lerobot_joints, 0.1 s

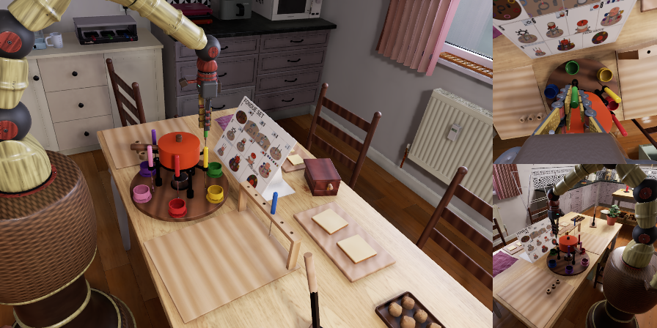R joints 17 16 27 84 0 52 12, 606 -176 258, 0 0 -100, -50 -87 0, 12. Torso joints 249. Base. Camera -231 -1028 927, 65 50 -57, 65 -75 7
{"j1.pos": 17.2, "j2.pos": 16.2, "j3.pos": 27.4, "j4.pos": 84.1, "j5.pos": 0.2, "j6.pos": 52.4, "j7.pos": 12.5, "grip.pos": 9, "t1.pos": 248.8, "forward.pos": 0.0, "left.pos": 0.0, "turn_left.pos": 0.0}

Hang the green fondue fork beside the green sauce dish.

{"j1.pos": 17.2, "j2.pos": 17.9, "j3.pos": 29.2, "j4.pos": 84.4, "j5.pos": 0.2, "j6.pos": 48.2, "j7.pos": 12.4, "grip.pos": 0, "t1.pos": 248.8, "forward.pos": 0.0, "left.pos": 0.0, "turn_left.pos": 0.0}
